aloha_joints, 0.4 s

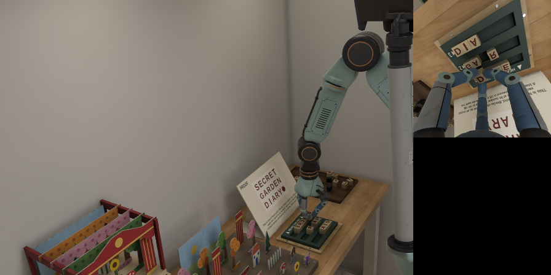R joints -39 28 127 -19 19 -6, 293 243 62, 4 -1 -100, 46 89 1, 17, tips 0 -18 146, 11 6 146, -16 10 146. Torso joints 287. Base. Camera -821 1017 943, 86 -33 -39, -40 -91 -10
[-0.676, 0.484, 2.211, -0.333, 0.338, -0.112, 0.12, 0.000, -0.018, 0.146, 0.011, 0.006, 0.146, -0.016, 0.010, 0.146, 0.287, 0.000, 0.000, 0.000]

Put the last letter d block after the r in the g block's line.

[-0.817, 0.496, 2.234, -0.379, 0.323, 0.074, 0.01, 0.000, -0.015, 0.145, 0.007, 0.005, 0.144, -0.012, 0.007, 0.144, 0.287, 0.000, 0.000, 0.000]
